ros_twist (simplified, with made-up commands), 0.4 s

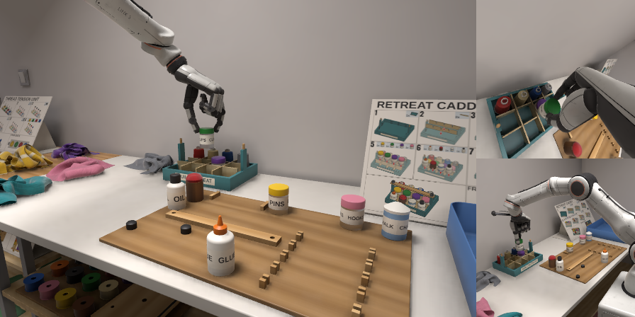R 819 -106 176, -1 0 -100, 52 -85 0, 23, tips 21 36 176, 22 98 178, 9 64 89, -14 61 79, -31 60 72. Base. Camera -17 -573 298, 89 38 -23, 39 -92 -1

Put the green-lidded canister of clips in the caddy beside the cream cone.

twist: {linear: {x: 0.056, y: 0.066, z: -0.100}, angular: {x: -0.01, y: 0.00, z: 0.05}}
gripper: {position: 0.008}
thumb: {thumb_x: 0.000, thumb_y: 0.000, thumb_z: 0.000}
index: {index_x: 0.000, index_y: 0.000, index_z: 0.000}
middle: {middle_x: 0.000, middle_y: 0.000, middle_z: 0.000}
ring: {ring_x: 0.000, ring_y: 0.000, ring_z: 0.000}
little: {little_x: 0.000, little_y: 0.000, little_z: 0.000}
cmd_vel: {linear: {x: 0.000, y: 0.000}, angular: {z: 0.000}}
